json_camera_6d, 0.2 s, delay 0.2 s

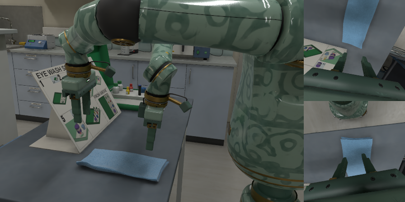R -3 118 747, -12 93 36, -10 35 -93, 44. L -202 39 739, -4 92 39, -22 37 -90, 44. Base. Camera 1249, 3 -95 -30
{"right": {"position": [-0.003, 0.118, 0.747], "rotation": [0.987, 0.150, -0.054, -0.104, 0.346, -0.932], "gripper": 0.044}, "left": {"position": [-0.202, 0.039, 0.739], "rotation": [0.975, 0.117, -0.186, -0.217, 0.372, -0.903], "gripper": 0.044}, "base": [0.000, 0.000, 0.000]}

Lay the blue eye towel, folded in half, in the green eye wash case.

{"right": {"position": [-0.003, 0.118, 0.748], "rotation": [0.987, 0.150, -0.054, -0.104, 0.344, -0.933], "gripper": 0.044}, "left": {"position": [-0.202, 0.039, 0.740], "rotation": [0.976, 0.117, -0.187, -0.217, 0.370, -0.904], "gripper": 0.044}, "base": [-0.009, 0.015, 0.027]}
